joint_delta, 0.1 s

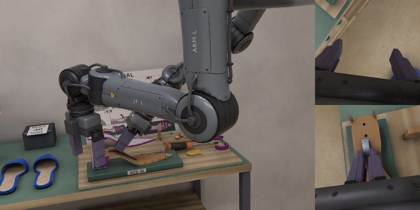R joints 39 24 -86 84 -14 -30 -122, 471 45 96, 43 50 -76, 76 -65 0, 12. L joints -7 -1 -1 109 13 -100 71, 396 240 152, 4 -5 -100, -99 13 -5, 94. Torso joints 664. Base. Camera -291 793 504, 60 -76 -25, -79 -61 -7

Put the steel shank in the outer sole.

R496499494494520507489497 B500500500
